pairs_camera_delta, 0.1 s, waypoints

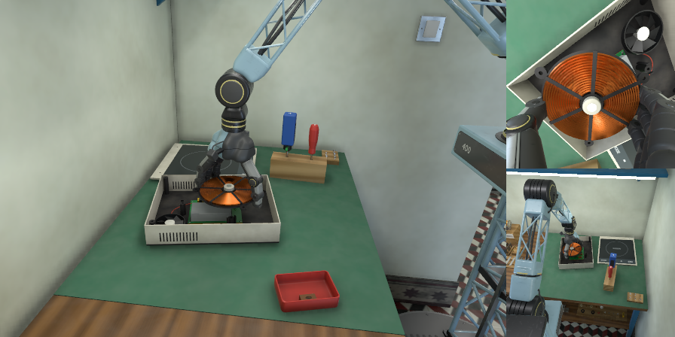R -58 58 944, -6 89 45, -85 -28 45, 142, tips 0 -81 177, 30 80 178, 0 85 177, -30 72 180. Base. Camera 557, 4 -90 -43

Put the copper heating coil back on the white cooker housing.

position x=-41 y=-1 z=+27 rotation rx=+0.4 ry=-5.9 rz=-2.2 grip=-14 thumb thumb_x=+0 thumb_y=+32 thumb_z=+4 index index_x=+0 index_y=-20 index_z=+3 middle middle_x=+0 middle_y=-21 middle_z=+4 ring ring_x=+0 ring_y=-9 ring_z=+1 | base forward=+0 left=+0 turn_left=+0.0
